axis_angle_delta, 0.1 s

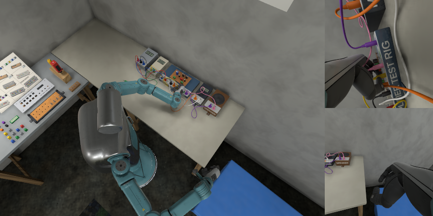R 518 -351 262, 0 50 -87, 100 1 0, 9, tips 18 30 107, 18 64 108, 6 44 74. L 560 373 52, -16 87 -46, -96 -25 -13, 0, tips 15 -37 106, 18 -57 110, 7 -45 63. Base. Camera 237 -497 1527, 9 43 -90, 96 -28 -3

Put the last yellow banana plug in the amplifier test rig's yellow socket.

right position: 0.1 0.1 0.0; rotation: -0.45 0.89 0.04 0.1; gripper: 0.9; thumb: -0.1 -0.1 0.0; index: 0.0 0.1 0.0; middle: 0.0 0.0 -0.1
left position: -0.1 0.0 -0.9; rotation: -0.35 0.88 -0.32 0.6; thumb: 0.7 -2.7 -2.1; index: 0.7 2.8 -2.4; middle: 0.0 0.0 0.0
base: 0.0 0.0 0.0
